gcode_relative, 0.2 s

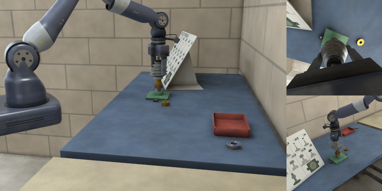R 622 -76 121, 1 0 -100, -12 -99 0, 79. Base. Camera -176 -1168 382, 53 81 -27, 84 -55 -1

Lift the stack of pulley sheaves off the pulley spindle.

G91 G1 X0.4 Y-0.2 Z8.0 A0.0 B0.0 C0.0 S69.0
